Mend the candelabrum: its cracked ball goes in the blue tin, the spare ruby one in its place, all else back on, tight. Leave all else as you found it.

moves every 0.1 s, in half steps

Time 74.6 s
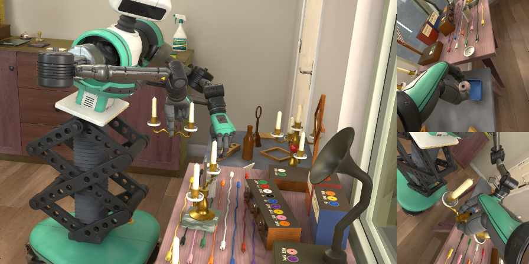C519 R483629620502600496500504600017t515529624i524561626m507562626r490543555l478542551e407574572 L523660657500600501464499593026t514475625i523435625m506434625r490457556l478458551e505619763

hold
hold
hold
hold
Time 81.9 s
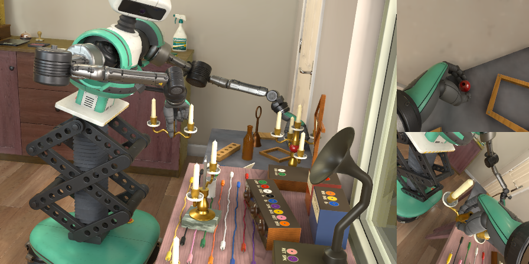C519 R483629620504600507499493600017t515530625i524561626m506563626r490543555l478542551e405572573 L608674732497593464400500507035t515478624i524428625m506428625r490460566l479461560e505615774

Lt500496500i500505500m500505500
L500498500t500496500i500505500m500505500
Lt500499500i500505500m501505500
Lt500498500i500501500m500501500
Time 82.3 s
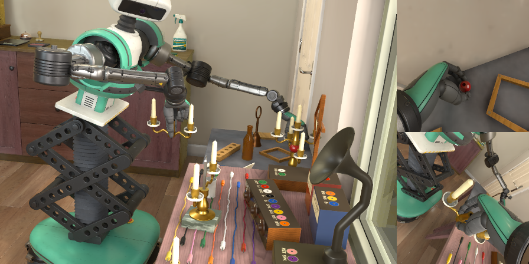C519 R483629620504600507499493600017t515530625i524561626m506563626r490543555l478542551e405572573 L608674732497593464400500507029t515476625i524432626m506432626r490460566l479461560e505615774

Lt500493498i500502499m500502499r500499499l500500499
Lt501487497i499503499m500503498r500500497l500500497
L500496500i499505499m500505498l501500497
L500486500t501489498i499506499m500506498r500500497
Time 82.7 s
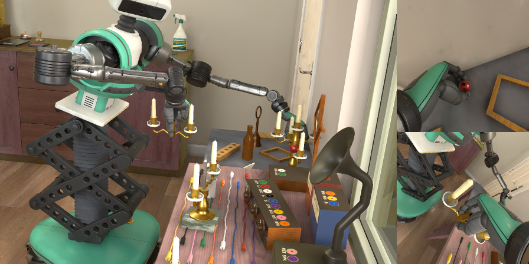C519 R483629620504600507499493600017t515530625i524561626m506563626r490543555l478542551e405572573 L608674732497593464400500507027t515474624i524432625m506432625r490460563l479461557e505615774

L501474502r500500497l501499497
L499468503
L498470501r500500497l500500498
L498480501r500500497l500500498
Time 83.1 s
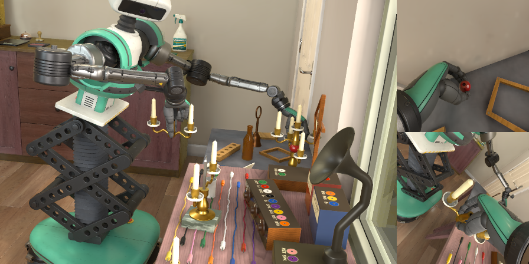C519 R483629620504600507499493600017t515530625i524561626m506563626r490543555l478542551e405572573 L608669732497593464400500507026t515474624i524433626m506433625r490460560l479460554e505614776

hold
hold
Lr500499498l500499498
L500496500
L497478499
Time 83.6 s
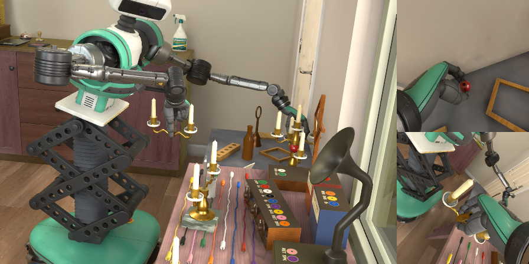C519 R483629620504600507499493600017t515530625i524561626m506563626r490543555l478542551e405572573 L608668732497593464400500507026t515474624i524433626m506433625r491459557l479459552e505614777

L494456496500502500500r499499499l500499499
L483438487500506500500e497480528
L469430474500512500500
L449432460500520500500r500498500
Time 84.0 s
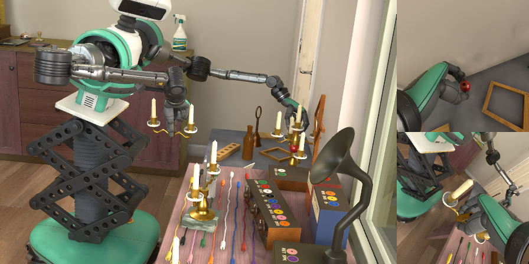C519 R483629620504600507499493600017t515530625i524561626m506563626r490543555l478542551e405572573 L605657729496593464401500511026t515474624i524433626m506433625r490459556l478458551e504610782

L435436448498528501500
L428440441498530501500
L425442438499530503500
L425444438499530503500
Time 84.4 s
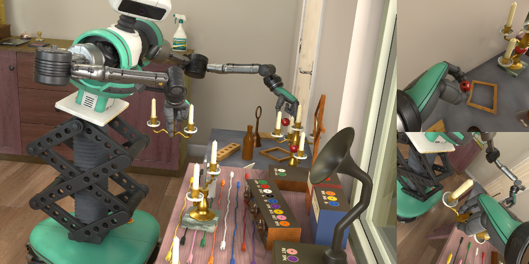C519 R483629620504600507499493600017t515530625i524561626m506563626r490543555l478542551e405572573 L590644718489593465404500530026t515474624i524433626m506433625r490457556l478458551e501609787

L425444436499532503500
L427448435498532501500e505488503
L426452434498530501500
L426460434501530502500
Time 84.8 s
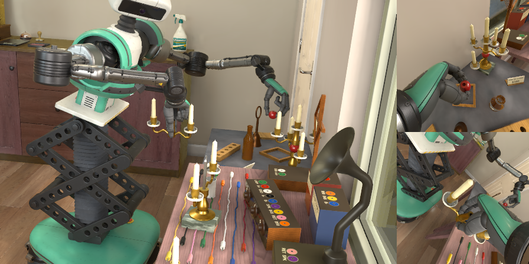C519 R483629620504600507499493600017t515530625i524561626m506563626r490543555l478542551e405572573 L575634704481593468413499549026t515474624i524433626m506433625r490457556l478458551e502607788

L425464430499530503500
L425470430498530501500
L424476428498530501500
L425482425501530502500
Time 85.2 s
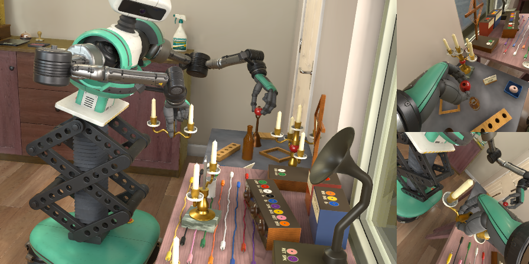C519 R483629620504600507499493600017t515530625i524561626m506563626r490543555l478542551e405572573 L559628690474593472425499566026t515474624i524433626m506433625r490457556l478458551e504608784

L425488423499530503500
L424494421498530501500
L424500421498528501500e515504455
L424502420498528501500
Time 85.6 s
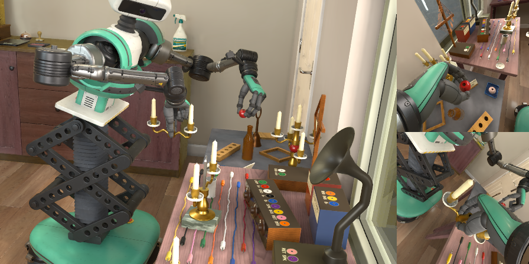C519 R483629620504600507499493600017t515530625i524561626m506563626r490543555l478542551e405572573 L546627676469592477439499579026t515474624i524433626m506433625r490457556l478458551e507609775

L423504418498528501500
L426508419501528502500
Rt500513496 L432506425500526500500
L445504440498522501500
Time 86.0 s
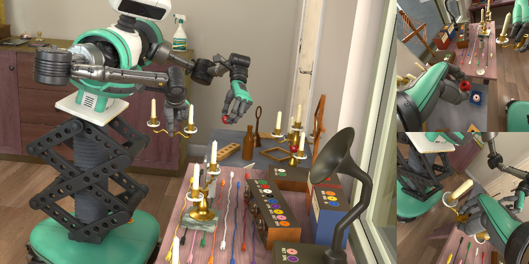C519 R483629619504600507499493600017t514530625i524561626m506563626r490543555l478542551e405572573 L528628658464592485458498591026t515474624i524433626m506433625r490457556l478458551e510611763

L459502458498516501500
L479502480
L492500494
hold
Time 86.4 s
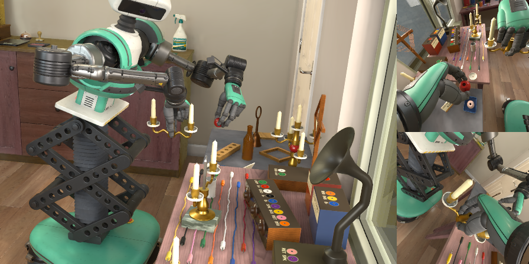C519 R483629620504600507499493600017t514530624i524561626m506563626r490543555l478542551e405572573 L523629652463592487465499594026t515474624i524433626m506433625r490457556l478458551e510612758

hold
R498496501496500501500
R498496501490500501500 L500498500
R501496502488500502500
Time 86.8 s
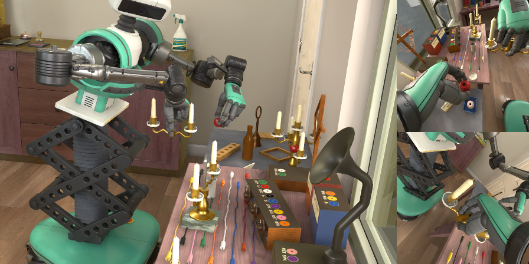C519 R483629619503600502499498600017t514530624i524561626m506563626r490543555l478542551e405573573 L523629652463592487465499593026t515474624i524433626m506433625r490457556l478458551e510612758

R501498502488500502500
hold
R499496503t502513497m500493497
hold
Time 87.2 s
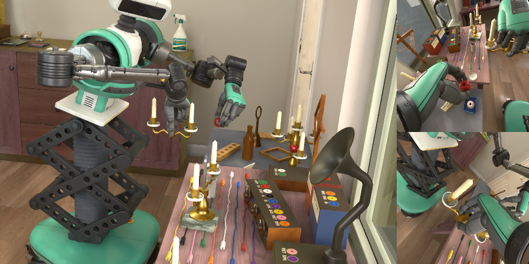C519 R483629620502600499499501600017t514530624i524561626m506563626r490543555l478542551e406573572 L523629652463592487464499593026t515474624i524433626m506433625r490457556l478458551e510612758

hold
hold
R498488501e500494500 L498488501e497492497
R498472501e498480501 L498470501499500498500e487482492
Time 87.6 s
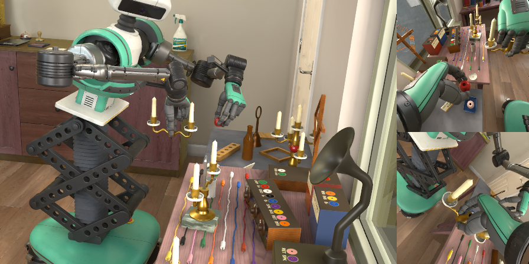C519 R483628620502600499499501600017t514530625i524561626m506563626r490543555l478542551e406573572 L523628652463592487465499593026t515474624i524433626m506433625r490457556l478458551e510611758

R498454501e498464501 L498452501e477468488
R496444501499500498500e498456501 L496444501e475458487
R496436501e498458501 L499440503e477454486
R500444500e498464501 L500448500e479456488
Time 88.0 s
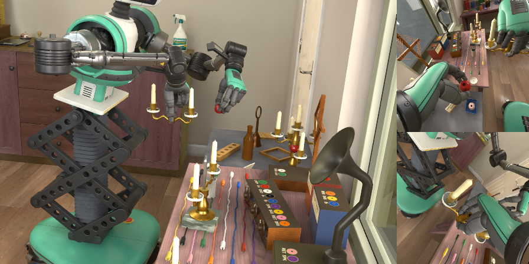C519 R483616620503600498499502600017t514530625i524561626m506563626r490543555l478542551e406565572 L523615652464592486465500594026t515474624i524433626m506433625r490457556l478458551e505603755

R500454500e500468500 L500456500e480458490
R500458500e500470500 L500460500e480458492
R501456502e500470500 L500458500e480456492
R500458500e503470501 L501460502e480456492
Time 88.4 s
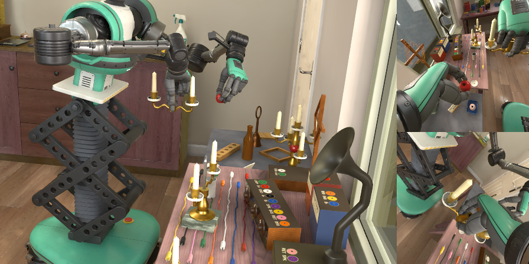C519 R483607620503600498499502600017t514530625i524561626m506563626r490543555l478542551e406559572 L523607652463592487465499594026t515474624i524433626m506433625r490457556l478458551e501594753

R500456500e503472501 L498460501e480458490
R500456500e501472502 L500460500e479460488
R500466500e501476502 L500468500e477464488
R501480502501500502500e503484503 L501484502501500502500e480478490
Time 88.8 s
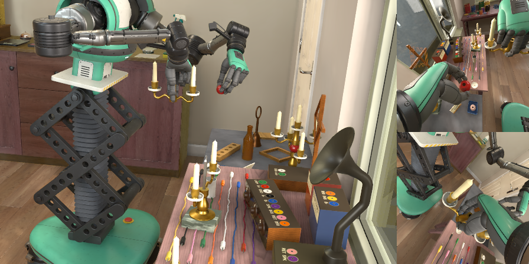C519 R483600619503600499499501600017t514530625i524561626m506563626r490543555l478542551e406553573 L523600652463592487465499594026t515474624i524433626m506433625r490457556l478458551e497586751

Re503496501 L501496502e487494492
Le497504497
hold
R500494500 L500496500
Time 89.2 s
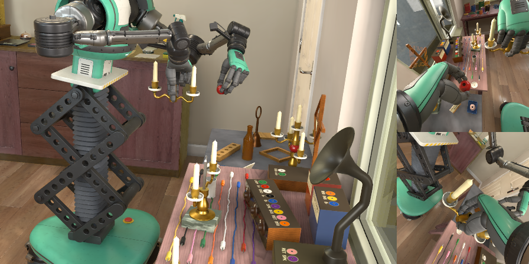C519 R483600620502600499499501600017t514530625i524561626m506563626r490543555l478542551e406553573 L523600652462592487465499594026t515474624i524433626m506433625r490457556l478458551e495586750

hold
B500498500
Rt503513496 B500494500
B501488500
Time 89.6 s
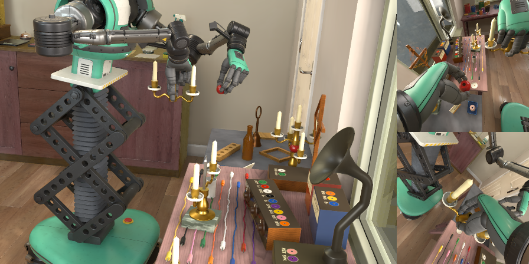C519 R483600619502600499499501600017t514530625i524561626m506563626r490543555l478542551e406553572 L523600652462592487465499594026t515474624i524433626m506433625r490457556l478458551e495585749

B502480500
B502473500
B503466500
B503460500
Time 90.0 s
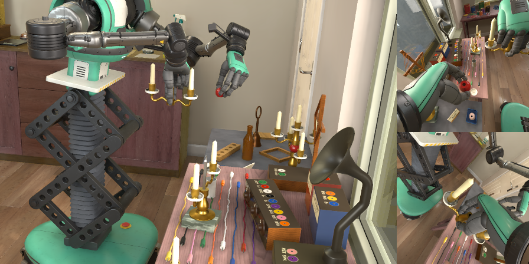C519 R481600607502600499499501600017t515530624i524561626m506563626r490543555l478542551e405553562 L521600639463592487465499594026t515474624i524433626m506433625r490457556l478458551e494585739

B504455500
B504450500
B505446500
B505442500
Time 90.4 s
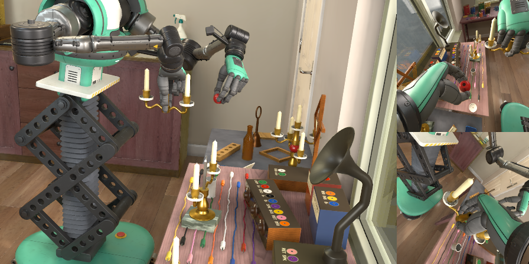C519 R479600589502600499499501600017t515530624i524561626m506563626r490543555l478542551e403553542 L519600621462592487465499594026t515474624i524433626m506433625r490457556l478458551e492585719

Rt500513496 B505439500
B505437500
B505436500
B505436500
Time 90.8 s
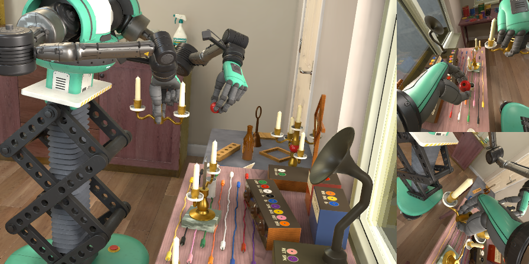C519 R476600559502600499499501600017t514530624i524561626m506563626r490543555l478542551e399553516 L515600592463592487465499594026t515474624i524433626m506433625r490457556l478458551e489585693

B505436500
B505437500
B505439500
B505443500
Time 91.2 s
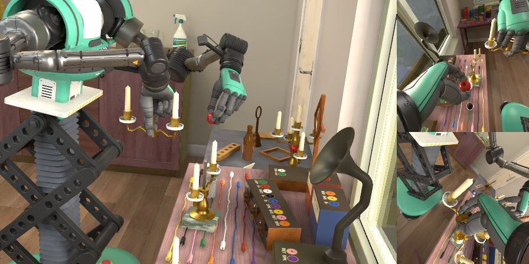C519 R473600533502600499499501600017t514530624i524561626m506563626r490543555l478542551e396553490 L512600566463592487465499594026t515474624i524433626m506433625r490457556l478458551e485585667

B504447500
B504451500
B504455500
B503461500
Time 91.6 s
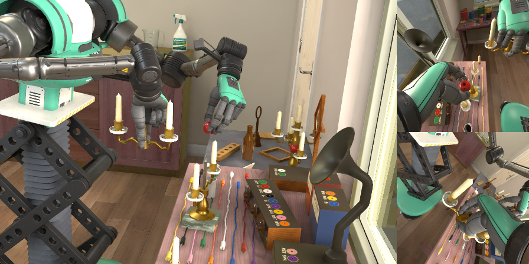C519 R470600514502600499499501600017t514530624i524561626m506563626r490543555l478542551e394553469 L510600546463592487465499594026t515474624i524433626m506433625r490457556l478458551e483585647

B502468500
B502475500
B502481500
B501488500
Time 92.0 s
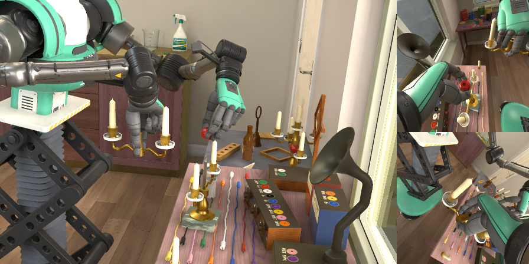C519 R469600504502600499499501600017t514530624i524561626m506563626r490543555l478542551e392553458 L509600536463592487465499594026t515474624i524433626m506433625r490457556l478458551e481585635

hold
hold
hold
hold
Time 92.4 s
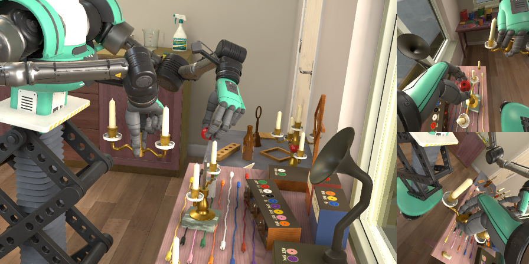C519 R469600504502600499499501600017t514530624i524561626m506563626r490543555l478542551e392553457 L509600536463592487465499594026t515474624i524433626m506433625r490457556l478458551e481585634

hold
hold
hold
hold
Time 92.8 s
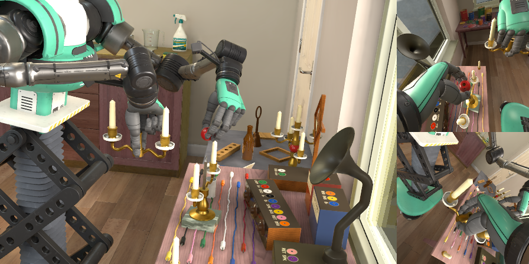C519 R469600503502600499499501600017t514530624i524561626m506563626r490543555l478542551e392553457 L509600536463592487465499594026t515474624i524433626m506433625r490457556l478458551e481585634

L499500503t502489497
L499512503
L498528501498500501500
L500546500
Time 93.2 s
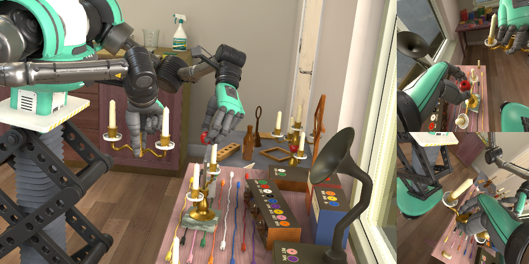C519 R469600504502600499499501600017t514530624i524561626m506563626r490543555l478542551e392553457 L508604536462592486465500594026t516474624i524433626m506433625r490457556l478458551e480587635

L501558502
L501564502
L500566500
L500566500
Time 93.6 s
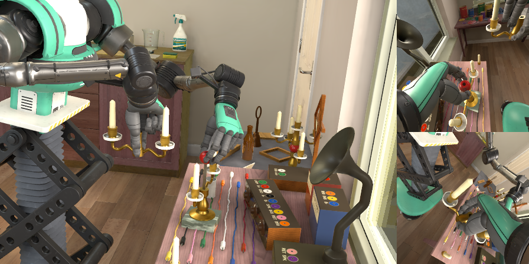C519 R469600504502600499499501600017t514530624i524561626m506563626r490543555l478542551e392553457 L509617536462592486465499594026t516474624i524433626m506433625r490457556l478458551e477591636

L498566501
L498564501
L498560501500500500500
L500546500t500489497
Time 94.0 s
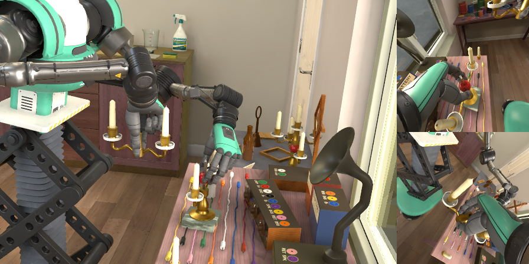C519 R469600504502600499499501600017t514530624i524561626m506563626r490543555l478542551e392553457 L508629536462592486465499594026t516474624i524433626m506433625r490457556l478458551e474596635

L500532500
L500514500
hold
hold
Lt500492499i500504499m500504499
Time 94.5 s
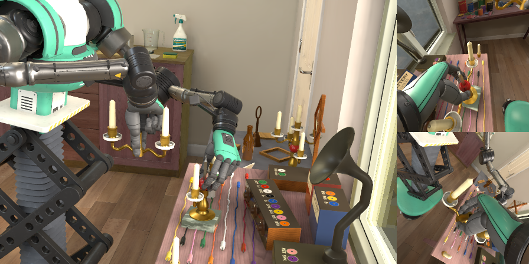C519 R469600504502600499499501600017t514530624i524561626m506563626r490543555l478542551e392553457 L509633536462592486465499594026t516474624i524433626m506433625r490457556l478458551e473597635

Lt500497500i500501500m500501500
Lt500501500i500499500m500499500
Li500498500m500499500
Lt500502500i500498500m500498500
Lt500502500i500497500m500497500
Lt500505500i500494500m500494500r500501501l500501501
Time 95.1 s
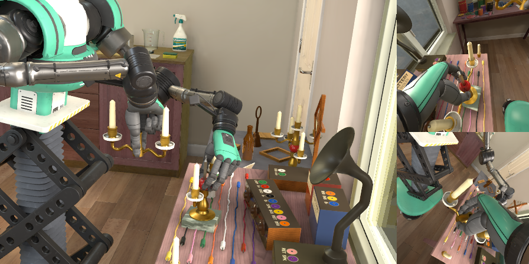C519 R469600504502600499499501600017t514530624i524561626m506563626r490543555l478542551e392553457 L509633536462592486465499594032t516477624i524430626m506430626r490457556l478458551e473597635

Lt500506500i500493500m500493500r500500503
Lr500500504l500501504
Lt499503500r500501503
Lr500503504l501501506
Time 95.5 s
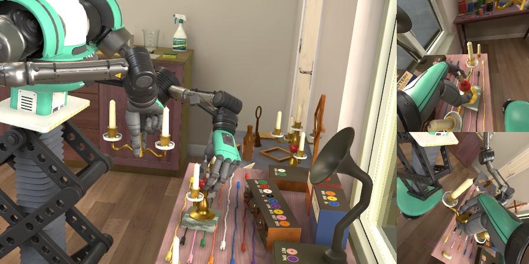C519 R469600504502600499499501600017t514530624i524561626m506563626r490543555l478542551e392553457 L509633536462592486465499594044t516482624i524423626m506423626r490458560l478460554e473597635

Lr500502504
R501498502 L498496501r500502503l501501504
R509498510 L498478501i500501500r500500502l500500502
R518498517 L499454503r500500502l500500501
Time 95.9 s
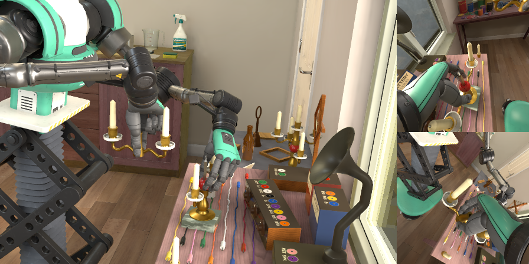C519 R469600504502600499499501600017t514530624i524561626m506563626r490543555l478542551e393554457 L508633536462592486465499594045t515483624i524423626m506423626r490460564l479461559e473596635

R529498524 L501430502
R535500529 L501418504
R538502534 L501416510502498499500
R541502537 L502424520502494499500
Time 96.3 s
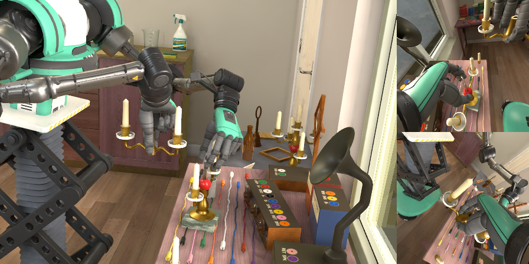C519 R476601510501600499499501600017t514530624i524561626m506563626r490543555l478542551e402564459 L509617537462592486464499593044t515483624i524424626m506423626r490460566l479461559e477592636

R544502538500498500500 L502436531504490499500
R544504538 L503446541504488499500e512482536
R543504536 L505456555505484496500
R541504537501500497500 L508466569507478496500
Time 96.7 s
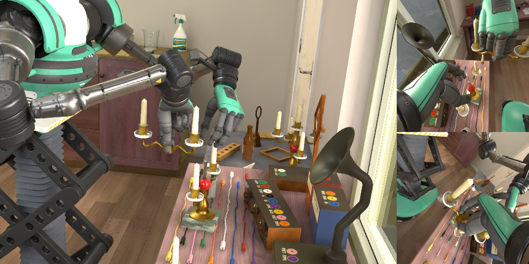C519 R486602518501600499498501600017t514530624i524561626m506563626r490543555l478542551e414572463 L510605545466593485456498590044t515483624i524424626m506423626r490460566l479461559e479589644

R541504537 L509480585509472495500
R541506537 L510494598509468495500
R541508537 L511508606511466494500
R541508537500500500500 L511518606512466492500
